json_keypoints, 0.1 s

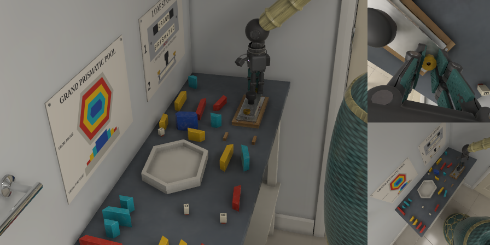R 707 -341 913, 0 0 -100, 77 -64 0, 20. Base. Camera -259 1017 1791, 60 -60 -52, -73 -68 -5
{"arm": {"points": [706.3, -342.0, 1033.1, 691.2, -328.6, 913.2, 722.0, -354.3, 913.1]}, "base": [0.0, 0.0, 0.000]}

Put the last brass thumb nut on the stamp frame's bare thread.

{"arm": {"points": [706.5, -341.7, 1032.8, 686.7, -325.2, 912.8, 726.8, -358.7, 912.9]}}
